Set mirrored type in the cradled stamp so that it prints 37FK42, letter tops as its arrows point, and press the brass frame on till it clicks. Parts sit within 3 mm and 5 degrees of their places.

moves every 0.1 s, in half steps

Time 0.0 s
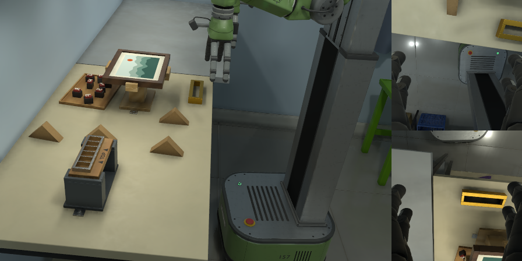C531 R538621610500600500508500400126t518426647i518574647m482574647r482426647e594577660 L528621541500600500492500600126t518574647i518426647m482426647r482574647e600574561

R501500501 L501498501
hold
Re500498500 Le497516500
L503500500
R503498500
hold
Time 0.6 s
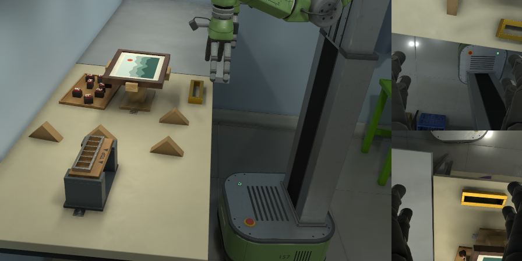C531 R538621610500600500508500400126t518426647i518574647m482574647r482426647e594576660 L528621541500600500492500600126t518574647i518426647m482426647r482574647e600576561

hold
hold
B500501497
B501505489
B503510477
B504515466
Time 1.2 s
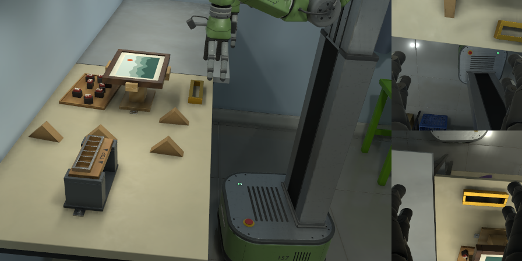C531 R538621611500600500505500400126t518426647i518574647m482574647r482426647e595576658 L525621542500600500495500600126t518574647i518426647m482426647r482574647e598576559

B506519455
B507523446
B508526439
B509528432
B510530427
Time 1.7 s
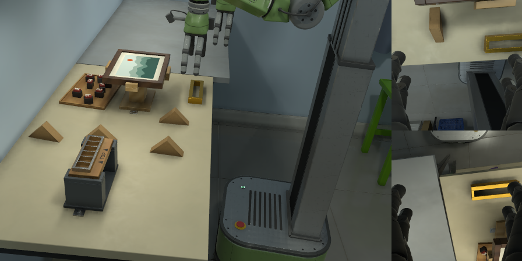C531 R536621615500600500484500401126t518426647i518574647m482574647r482426647e602576649 L509621550500600500516500599126t518574647i518426647m482426647r482574647e583576552

B510532423
B511533421
B511532422
R500500500 B511532424
B510531427
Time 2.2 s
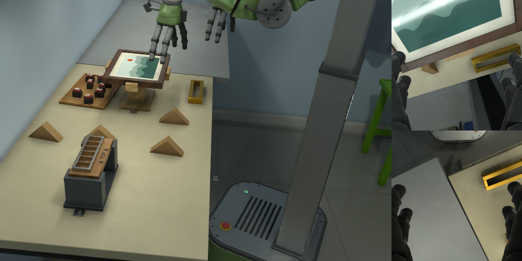C531 R534621621500600500456500410126t518426647i518574647m482574647r482426647e608576635 L490621566500600500544500590126t518574647i518426647m482426647r482574647e562576547

B509528432
B508525438
B507522446
B505519456
B504514466
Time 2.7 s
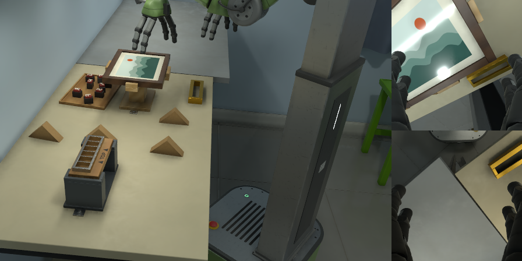C531 R534621625500600500437500422126t518426647i518574647m482574647r482426647e609576623 L479621582500600500563500578126t518574647i518426647m482426647r482574647e545576547

B503510477
B501505488
hold
hold
hold
